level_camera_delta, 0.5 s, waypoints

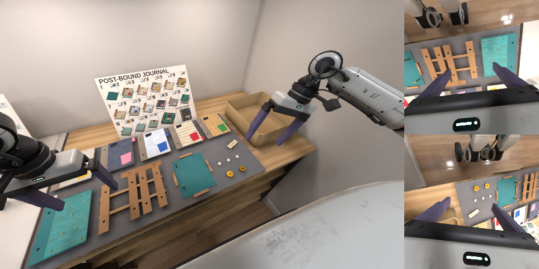R 229 372 328, -31 94 -12, -95 -32 -7, 128. L -330 404 139, 0 100 0, -92 0 -40, 128. Base. Camera 528, 0 73 69, 100 0 0

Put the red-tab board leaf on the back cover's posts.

R317541513500473493500 L500500500 B500500500
